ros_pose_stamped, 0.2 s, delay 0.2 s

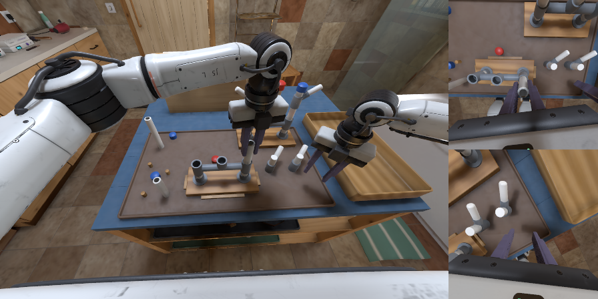R 403 -324 103, 0 0 -100, -62 -79 0, 49. L 439 -89 190, -1 0 -100, 19 -98 0, 24. Base. Head -2 50. Camera 147 -2 544, 64 -2 -77, -3 -100 0
right_pose: {position: {x: 0.4026, y: -0.3240, z: 0.1032}, orientation: {x: -0.945, y: 0.327, z: -0.001, w: 0.000}}
right_gripper: {position: 0.0494}
left_pose: {position: {x: 0.4392, y: -0.0894, z: 0.1899}, orientation: {x: -0.996, y: -0.093, z: 0.003, w: 0.001}}
left_gripper: {position: 0.0243}
base: {forward: 0.0000, left: 0.0000, turn_left: 0.000}
head: {pan: -0.033, tilt: 0.872}

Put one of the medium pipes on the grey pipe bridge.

left_pose: {position: {x: 0.4391, y: -0.0894, z: 0.1832}, orientation: {x: -0.995, y: -0.095, z: 0.003, w: 0.001}}
left_gripper: {position: 0.0000}
